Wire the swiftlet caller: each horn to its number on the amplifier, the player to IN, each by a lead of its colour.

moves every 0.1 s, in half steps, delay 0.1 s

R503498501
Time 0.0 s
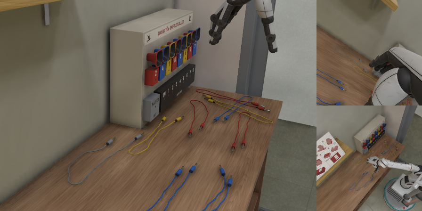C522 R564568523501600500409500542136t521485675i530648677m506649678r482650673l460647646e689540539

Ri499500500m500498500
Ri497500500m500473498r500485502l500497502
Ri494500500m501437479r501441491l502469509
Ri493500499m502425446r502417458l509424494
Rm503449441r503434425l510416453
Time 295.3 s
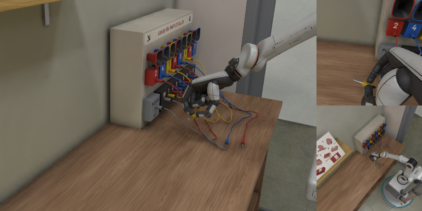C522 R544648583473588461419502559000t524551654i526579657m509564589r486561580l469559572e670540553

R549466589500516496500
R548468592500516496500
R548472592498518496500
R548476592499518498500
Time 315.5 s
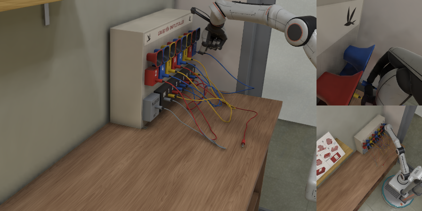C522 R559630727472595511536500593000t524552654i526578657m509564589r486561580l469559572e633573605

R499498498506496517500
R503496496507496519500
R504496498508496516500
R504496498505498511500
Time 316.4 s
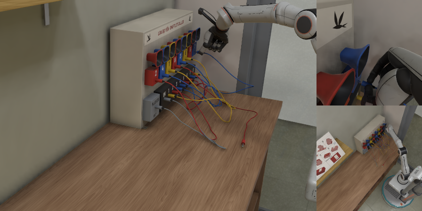C522 R558630727458590515533499595000t524551655i526578657m509564589r486561580l469559572e639566601

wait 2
Rt502514493i503487492
R498496496t502521489i504480488m500499501l500500501
R495496498501500502500t503523487i505479486
R490496498t503524487i504477486
R488496499501498502500i505477485l501500500
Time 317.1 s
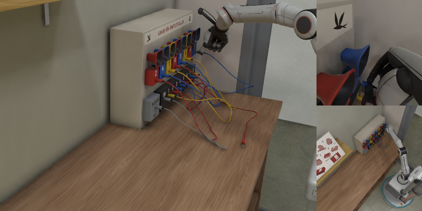C522 R558630728458589515533499594000t523552655i526579657m509563590r486561580l468559573e639566601

R487496500m500501499
R484496499502498504500
R482494500
R483494501
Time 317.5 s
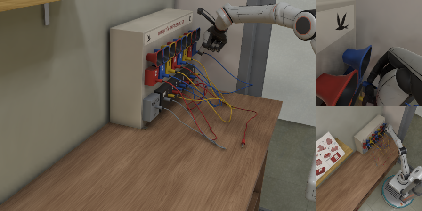C522 R556630728457589515532500595000t522552654i526579658m509564589r486561580l469559573e638567602

R483496501
R485494501
R483494501
R483494501
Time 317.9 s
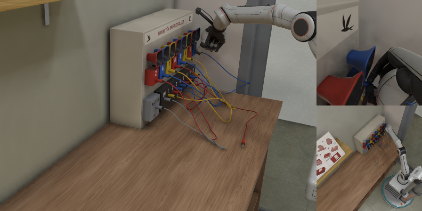C522 R554630729457589515533500595000t521552654i526579658m509564589r486561580l469559573e637569603

R485494501500498500500
hold
hold
hold
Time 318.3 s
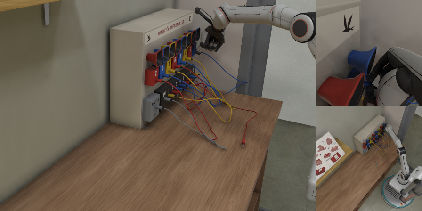C522 R554630729457589515533500594000t521552654i526579658m509564589r486561580l469559573e636569603

hold
hold
hold
hold
R495496498t506520490i505479487
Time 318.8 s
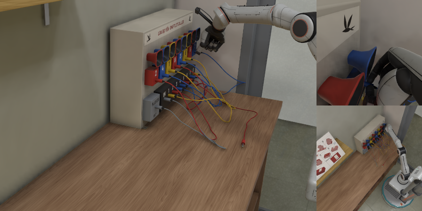C522 R554630729457589515533500594000t521552654i526579658m509564589r486561580l469559573e636569603

R505496496500500500500t503508496i502491495
R506492495t500499500i500501500
R507486492
R512478488500492500500t500498500i500502500
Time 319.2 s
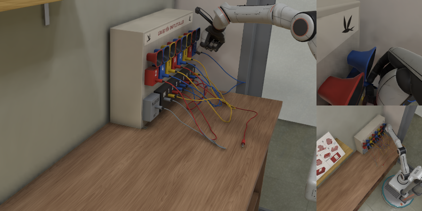C522 R554629728457589515533500594000t521552655i526581658m509564589r486561580l469559573e637568602

R515474480500482500500t500497500i500502499
R520476464500474500500t500495500i499505499m500499502r500499501l500499501
R523480447500468500500t502492500i499509499m500499507r500499502l501497504
R528486433501466502500t502495500i499507499m500497510r500497509l501496505
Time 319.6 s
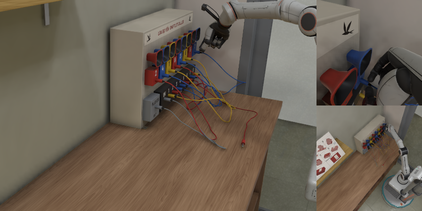C522 R558625721455589507515500599008t522546654i525587657m509563592r486560581l469558574e644560597

R526494425501464502500t502497500m500498511r500499506l501498507
R527504418498464501500m499500508r500499504
R525508413498462501500t501500500m499501505r500500503l501500503
R525512413498462501500i500499500m500500503l501500503
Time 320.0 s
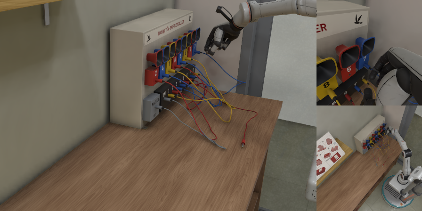C522 R563625703454589495488499599012t524543654i524591657m509562603r486558588l469555581e654551586

R526516410498464501500m500500502r500500503
R526518406498464501500r500500503l500500502
R526520406496462502500r500500503l500500502
R524524407496462500500r500499502
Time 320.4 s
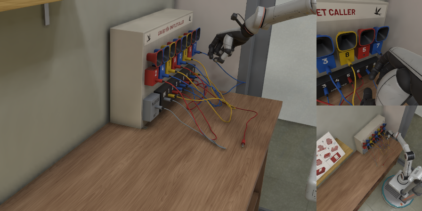C522 R569629682456588483462499592011t524543654i525590657m509562605r486558592l469555584e661545577

R524526407497462499500
R524528402498462501500
R524530402496462502500
R523530405496462500500
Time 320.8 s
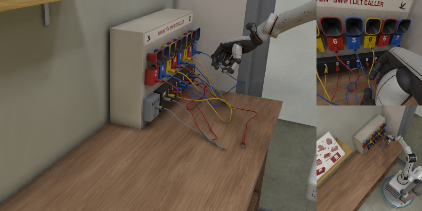C522 R574635661462588472438498579011t524543654i525590657m509562605r486557593l469555585e666543570

R521532406496462500500
R522532403496462500500
R523534405496462500500
R521534406496462500500
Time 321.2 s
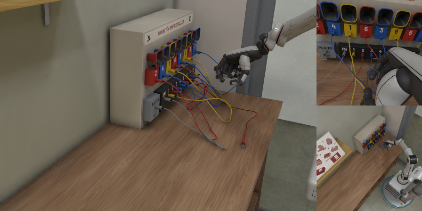C522 R580642640471588462419499559011t524543654i525590657m509562605r486557593l469555585e668542565

R520536408496464500500
R522536407496462497500
R522538407496462497500
R520538411496462500500
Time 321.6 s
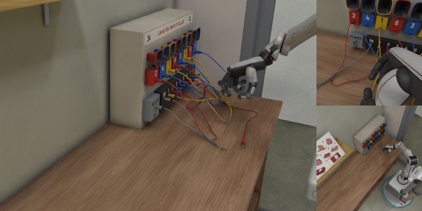C522 R585650620483588456406500535011t524543654i525590657m509562605r486557593l469555585e669541563

R519538414496462500500
R519538418497462499500
R519540420497462499500
R517540428495464498500
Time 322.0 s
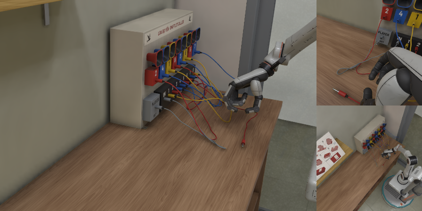C522 R590658602496588452400499508011t524543654i525590657m509562605r486557593l469555585e667542564

R513538439495466498500
R509530458497472499500
R506524475497480499500
R503512488497490499500
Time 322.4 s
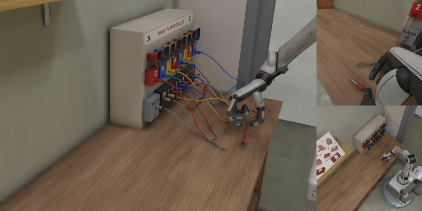C522 R592665592507587451401500487011t524543654i525590657m509562605r486557593l469555585e663543568

hold
hold
hold
R495514489501504497500
R489528477500508496500
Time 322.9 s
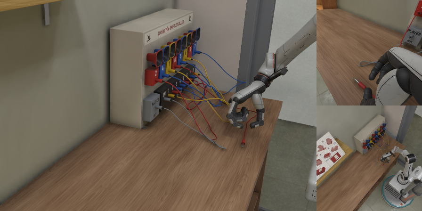C522 R592666591507587451401500486011t524543654i525590657m509562605r486557593l469555585e662543569

R489538472499510494500
R492542475501510493500
R495540485
R497530495
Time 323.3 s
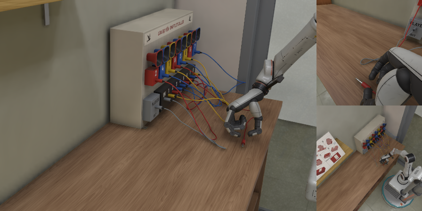C522 R590674586509586450400506492011t524543654i525590657m509562605r486557593l469555585e659544571

R500516500
R502504499
hold
hold
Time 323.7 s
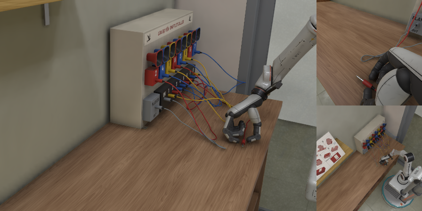C522 R590678586508586450400505492011t524543654i525590656m509562605r486557593l469555585e659544572

R502498499500502500500t500502500i500497500
Rt500505500i500495500
hold
R500498500i500495500
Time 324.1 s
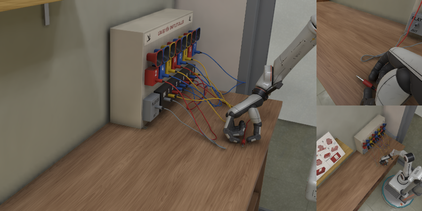C522 R590677585508586450400505493006t524547654i525587657m509562605r486557593l469555585e659544571

Rt500502500i500495500
Ri501495500
Rt500503500i501494499
Rt500504500i500498499
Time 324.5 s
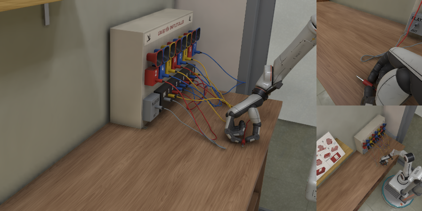C522 R590677586508586450400505493001t524549655i526582657m509562605r486557593l469555585e659544571

Rt501501499i500498499l501500499
Rt501503498i501496498m500500496r500501497l501501497
Rt501504497i501494497r500500496l501501496
R502498499m500500495r500500496l501501496
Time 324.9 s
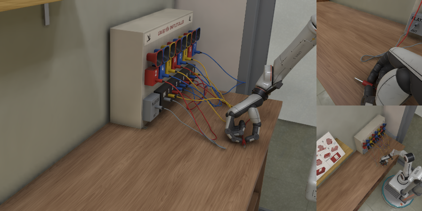C522 R590677586508586450400505493000t525551654i526579656m509562603r486557591l470556583e659544571

Rt501506498i501494498m500500495r500500496l501501496
R501496502500502500500t500504499i500496499r500500496l501501497
R496478506500506500500t501505498i501496498m500500496r500501496l500501497
R491454513501512502500m500500496r499501496l500500497
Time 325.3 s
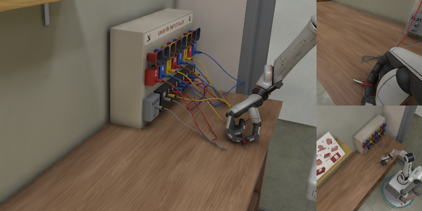C522 R590676586508586450400506495000t524551654i526579657m509562597r486557586l470557578e660544570

R487430524500520500500t501507497i501494497m500500496r499501496l500501497
R486416536500526500500t501507498m500500496r499501496l500501497
R487414551500530500500t501508497i501493497m500501497l500501497
R486418560500534500500t501509496i501491496m500501497r500502498l500501498
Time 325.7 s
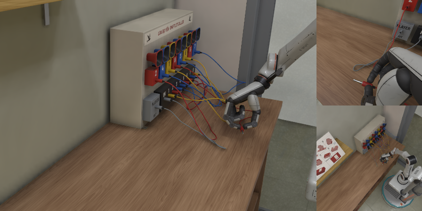C522 R586661592499587450401505511000t524551654i526579657m509562591r486558581l469559574e669541559

R489428565500534500500t502510496i502490495m500502498
R492434571500534500500t502512495i502489494r500502499
R493444574500536500500t502513494i502488493
R493450574500536500500
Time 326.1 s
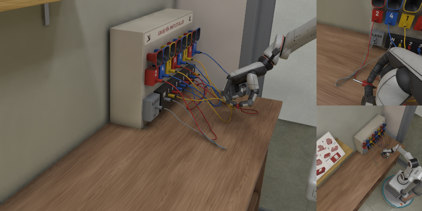C522 R583646608486587452407505537000t524551655i526579657m509564589r486560580l469559572e673540554

R493456574502534499500
R495458578502536499500
R495462578500536500500
R493466579502536499500
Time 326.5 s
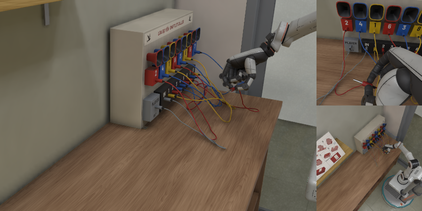C522 R581636625473586457421506561000t524552654i526579657m509564589r486561580l469559572e673540553

R491470579502536499500
R491472579502536499500
R494476580502536499500
R492478581502536499500
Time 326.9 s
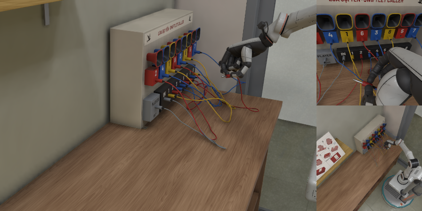C522 R578629643464586465440507580000t524552654i526579657m509564589r486561580l469559572e672541556

R490478582502536499500
R489482579502536499500
R487484579503536501500
R486486578504536498500
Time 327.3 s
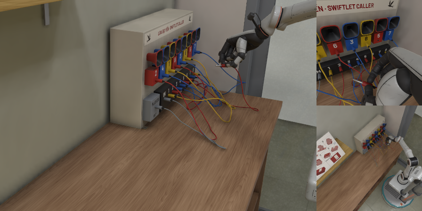C522 R576625662456586476464508593000t524552654i526579657m509564589r486561580l469559572e668541562

R484488578504536498500
R484492578502536499500
R482496577502536499500
R479498577502538499500
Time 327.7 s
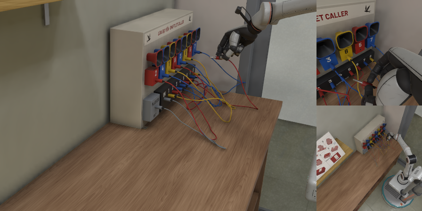C522 R572622680452587489491508599000t524552654i526579657m509564589r486561580l469559572e663543570

R477502573502536499500
R475508572502536499500
R470518567502536499500
R467526560502534499500
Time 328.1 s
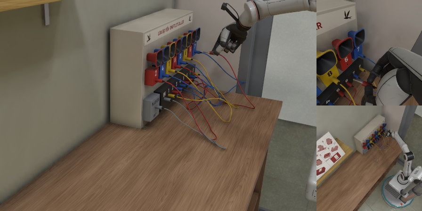C522 R567623698450587502518508598000t524552654i526579657m509564589r486561580l469559572e654548581

R470532543502528499500
R473532526502520499500
R485520510
R496506500
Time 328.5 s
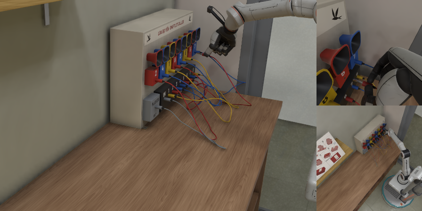C522 R560629707452587511536508593000t524552654i526579657m509564589r486561580l469559572e646554587

R501498497502500499500
Rt502509496i502492496
Rt502506497i501495497r499501499
hold
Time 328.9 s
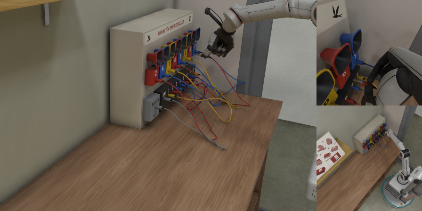C522 R560629707452587512536507593000t524551655i526579657m509564589r486561580l469559572e646554587

hold
hold
R495500503496498487500
R485502505491496476500
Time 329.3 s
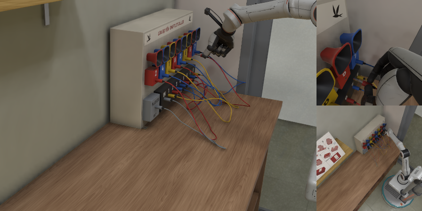C522 R560630707454588511536507593000t525551654i526579657m509564589r485561579l469560572e645555589

R478502506493496481500t501507497i501493497
R478500506t501509496i501492496
R479496508t501510495i502491495
R481498507t501506497i501495497
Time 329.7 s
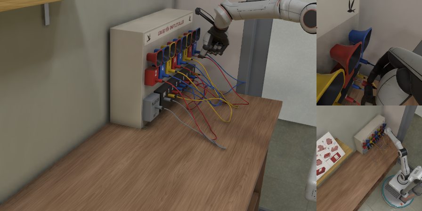C522 R556630709463593507535507594000t525551654i526579657m509564589r485561579l469560572e639560593

R488498503
hold
hold
hold
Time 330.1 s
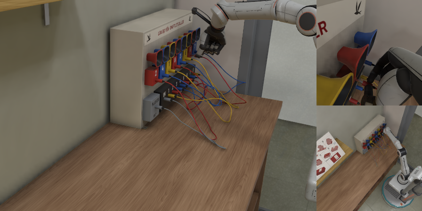C522 R554630710463593507535507594000t525551654i526579657m509564589r485561579l469560572e638561594

hold
hold
hold
hold
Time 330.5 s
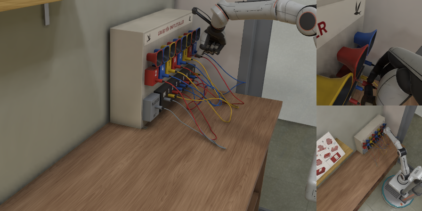C522 R554630710463593507535507594000t525551654i526579657m509564589r485561579l469560572e638561594

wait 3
R496498500
R490496503
R488496503499500503500
R493498503500500504500
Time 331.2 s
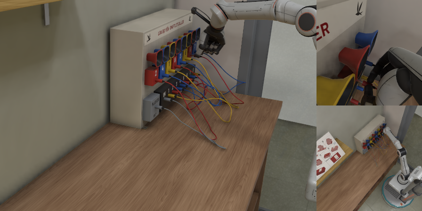C522 R552630710463593507535507594000t525551654i526579657m509564589r485561579l469560572e637563595

R496498502503498507500t501507497i501494497
R502498499505498511500t501506497
R504498498506498513500
R504498498505498511500
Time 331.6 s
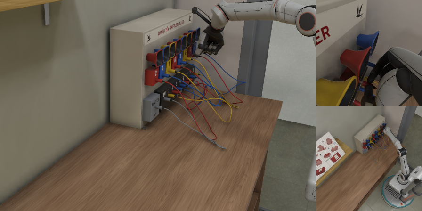C522 R551630711457590508533507594000t525551654i526579657m509564589r485561579l469560572e639560594

hold
R501496497501500502500
hold
hold
hold
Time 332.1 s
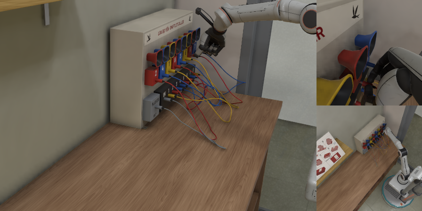C522 R551630711454588510532507594000t525551654i526579657m509564589r485561579l469560572e640559593

hold
R501496497
hold
hold
hold
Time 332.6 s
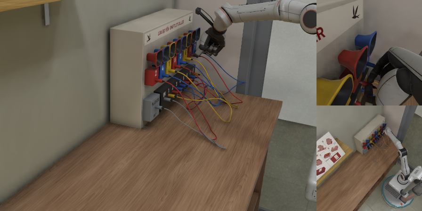C522 R551630711454588510532507594000t525551654i526579657m509564589r485561579l469560572e640559593

R499496498501500502500t501509495i502492496r500500501
R496496497t501511495i502490495
R493498499r500501500
R488498499501498502500t502513493i502487493r500500499
R488496499t503516492i503485492
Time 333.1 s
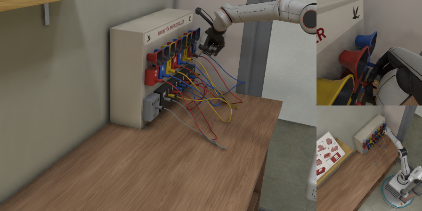C522 R550630711453588510532507594000t524552654i526579657m509564589r486561580l469559572e640560593

R488496499499500503500t504518491i504483490
R487498500t504520490i504481489
R487496500t504521488i502478486
R486496498t506523487i502477485
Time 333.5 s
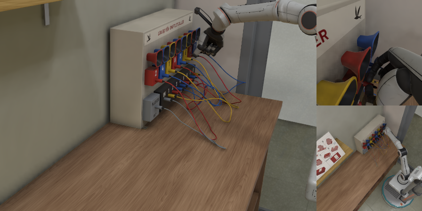C522 R549630712452587509533508594000t522552654i527580658m509564589r486561579l469559572e639561594

R487496500
R485496501
R485496501
R488496499
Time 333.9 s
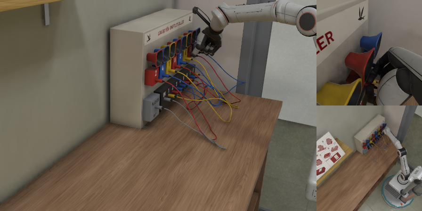C522 R547630712452587509533508594000t522552654i526580657m509564589r486561579l469559572e637562595

R488496499
hold
Rt505522488
hold
R494496496t503512494i503488493
R502496495t501500500i500499500
R506494495500500500500t500499500i500501500
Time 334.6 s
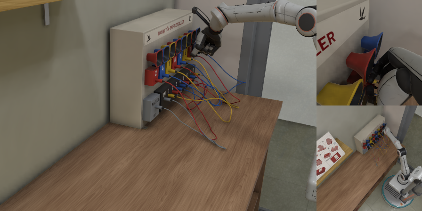C522 R547630712452587509533508594000t522553654i526580658m509564589r486561579l469559572e638562595

R506490495t500498500i499501500
R514484491t500497500i500502499
R528474484t500496500i500502499
R547468473t501492500i499509498m500498506r500498505l501498504
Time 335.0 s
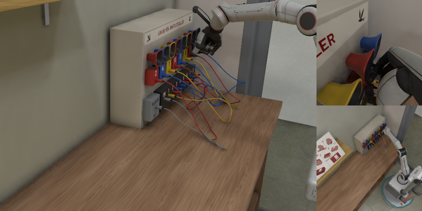C522 R548628711452587510533508594002t522550654i526582658m509564589r486561579l469559572e640559593

R563468461t501494500i499508499m500497510l500498504
R574472451i499505500m500498511r500496506l501497508
R581476448t501499500m500500509r500498507l500499505
R581482446i500499500m500501506r500499506l501500504
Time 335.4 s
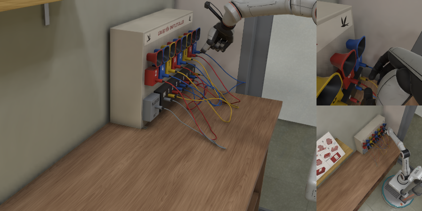C522 R563622702451587510533507594011t523543654i525591657m509561600r486557586l469556579e652549581

R580486444r500501505l501500502
R582488443r500500503l501500502
R584490444r500500503l500500502
R582490445m500500501l500500502
